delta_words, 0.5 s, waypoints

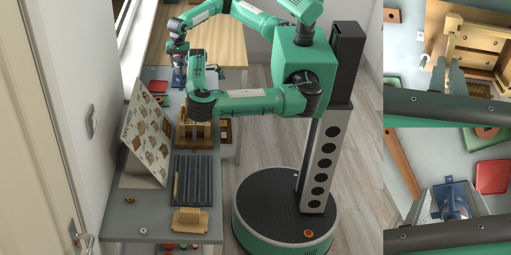R -75 1039 1789, 0 100 0, -100 0 4, 50. L 15 1074 1560, 0 100 1, -4 1 -100, 7. Base. Camera 1219, -1 63 78, 100 1 0

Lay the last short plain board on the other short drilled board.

R right 0 tipaway 0 L left 1 near 3 close 7 B500500500
